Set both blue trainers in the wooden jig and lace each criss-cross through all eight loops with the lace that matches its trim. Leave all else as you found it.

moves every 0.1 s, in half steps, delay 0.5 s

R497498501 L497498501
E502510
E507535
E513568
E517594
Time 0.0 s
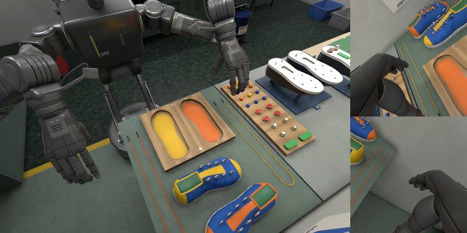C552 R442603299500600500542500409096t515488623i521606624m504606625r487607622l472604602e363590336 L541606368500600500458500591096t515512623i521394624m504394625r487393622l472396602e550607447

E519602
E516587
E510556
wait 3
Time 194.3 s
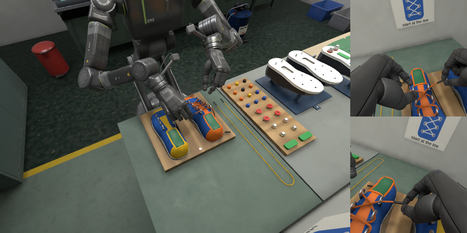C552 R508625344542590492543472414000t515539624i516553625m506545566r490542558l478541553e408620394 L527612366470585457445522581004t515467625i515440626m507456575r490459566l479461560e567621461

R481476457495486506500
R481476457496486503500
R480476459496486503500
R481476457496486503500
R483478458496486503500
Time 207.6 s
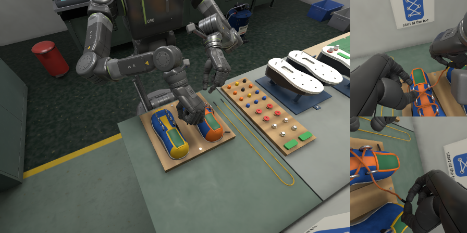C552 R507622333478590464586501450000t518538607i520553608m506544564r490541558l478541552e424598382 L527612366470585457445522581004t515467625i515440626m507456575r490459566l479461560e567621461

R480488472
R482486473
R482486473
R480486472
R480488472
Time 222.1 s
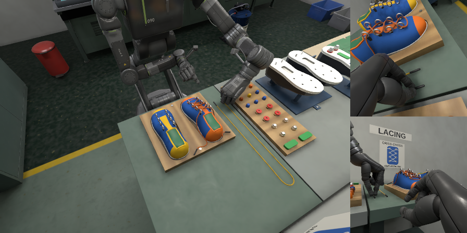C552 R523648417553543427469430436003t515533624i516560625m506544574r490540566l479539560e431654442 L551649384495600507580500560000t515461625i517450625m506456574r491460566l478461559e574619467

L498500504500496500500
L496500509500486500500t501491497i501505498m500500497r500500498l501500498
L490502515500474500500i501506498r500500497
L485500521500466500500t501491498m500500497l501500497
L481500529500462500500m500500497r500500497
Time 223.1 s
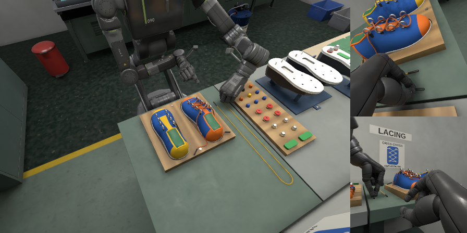C552 R523648417553543427469430436003t515533624i516560625m506544574r490540566l479539560e431654442 L549649387493600506567500574000t513460625i518452625m506456570r491460563l479460556e576624475

L479502529501460498500t505489497r500499499
L478502531500460500500m500500499l500500499
L479502532502460501500r500499499
L480502530502460501500
L479502529500460500500
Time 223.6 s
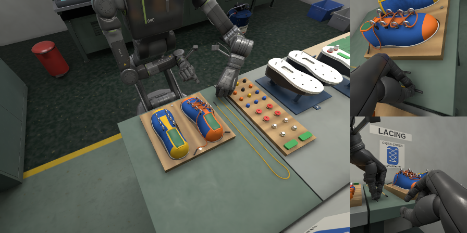C552 R523648417553543427469430436003t515533624i516560625m506544574r490540566l479539560e431654442 L545649394491600503539500592000t512459625i517451625m506456566r490459560l479460554e576630485

L479502529501460498500m500500501l501500501
L479502529503460499500
L479502528502462501500m500499500l500499500
L484502523500464500500
L487502516500474500500
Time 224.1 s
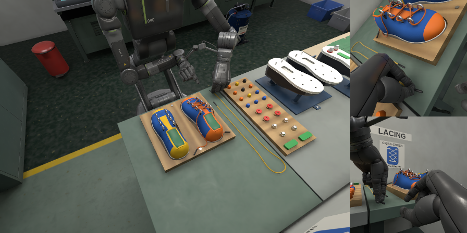C552 R523648417553543427469430436003t515533624i516560625m506544574r490540566l479539560e431654442 L540649402491600500505500600000t511457625i517451625m506456566r490458559l478460553e573636491

L494502508503484499500
L496502503503492499500
hold
Lm500500499
hold
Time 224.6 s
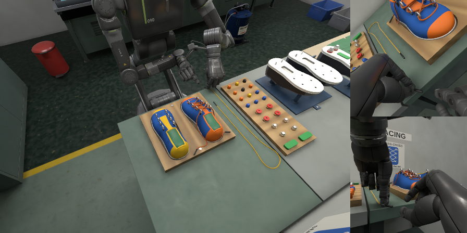C552 R523648417553543427469430436003t515533624i516560625m506544574r490540566l479539560e431654442 L536649408491600497472501596000t511457624i517451625m506455566r490458559l478459553e566641493

hold
hold
hold
R504502496500506500500
R512506490501514498500
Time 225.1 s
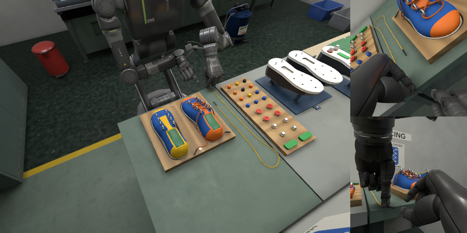C552 R523648417553543427469430436003t515533624i516560625m506544574r490540566l479539560e431654442 L535649409492600497467500595000t510457624i517452625m506455565r490458559l478459553e566641492

R523510485499520497500e553492506
R530512479499522497500e565484495
R529510479e554486491
R520508483500506500500
R511504487
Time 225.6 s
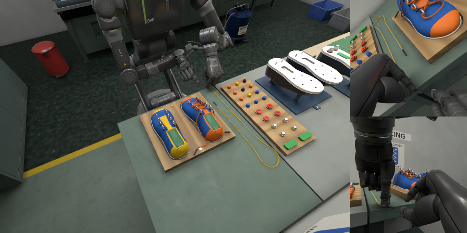C552 R523649417552543426467430437003t515533624i516560625m506544574r490540566l479539560e434654443 L535649409492600497467500595000t510457624i517452625m506455565r490458559l478459553e566641492

R506502492
Lt506492498
hold
hold
Rt500506500i501495500
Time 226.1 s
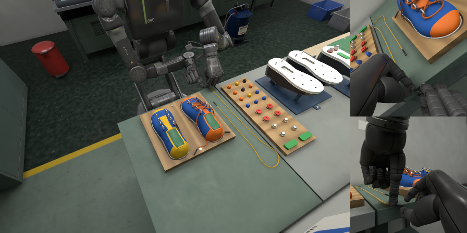C552 R529652412543542420459430442003t515533624i516560625m506544574r490540566l479539560e444651442 L535649409492600497468500595000t510456624i518453624m506455565r490458559l478459553e566641492

hold
Rt500506500i501495500
Rt500499500i500495500
Ri500495500
Rt500506498i500496498m500500499r500500499l500500499
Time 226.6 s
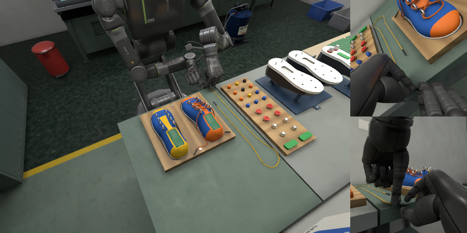C552 R530652412543542420459430442003t515534624i516560625m506544574r490540566l479539560e444651442 L535649409492600497468500595000t509457624i518453624m506455565r490458559l478459553e565641492

Rt501508498i501497498m500500497r500500497l500500498
Rt501509498i501497498l500500497
Rm500500497r500500497
Rm500500497l500501498
Rr499501498
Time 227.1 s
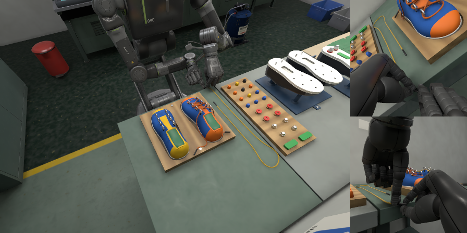C552 R530652412543542420459430442000t515536625i516553626m506544574r490540566l479539560e444651442 L535649409492600497468500595000t509457624i518453624m506455565r490458559l478459553e565641492

hold
hold
hold
hold
R501500498
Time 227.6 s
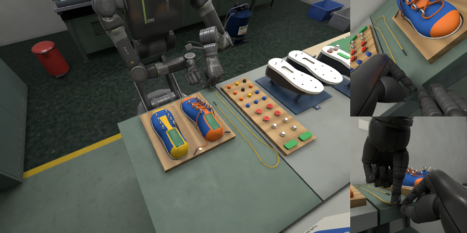C552 R530652412543542420459430442000t515537625i517551625m506544569r490540562l478540556e444651442 L535649409492600497467500595000t509456624i518453624m506455565r490458559l478459553e566641492

hold
hold
R498498499
Rt501506498i500499499
Rt501502500i500499500
Rt500499500i500501500
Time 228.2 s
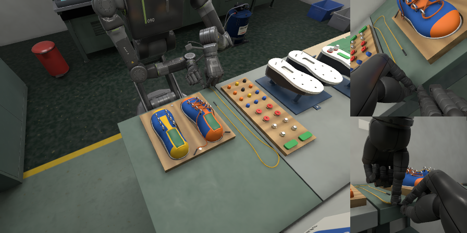C552 R530652412543542420459430442000t515537625i517551625m506544569r490541561l478540556e445651442 L535649409492600497468500595000t508456624i518453624m506455565r490458559l478459553e565641492

Rt500499500i500502501
Rt500499500i500502501
Rt500498500i499503501
Rt500495499i499506500m500500501r500500501l500500501
Ri499509500m500500503r500500502l500500502
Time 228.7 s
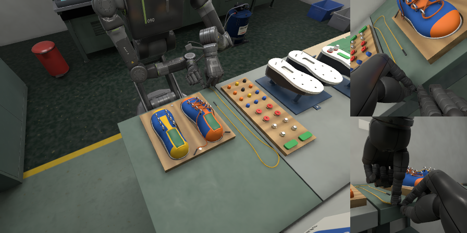C552 R530652412543542420459430442000t515536625i517551626m506544569r490541561l478540556e445651442 L535649409492600497468500595000t508456624i518453624m506455565r490458559l478459553e566641492

Rt500498499i499507499m500500504r500499503l501499503
Rt500501500i499503500m500500502r500499503
Rt501502500m500500502r500500502
Rr500500502l500500501
R500498500
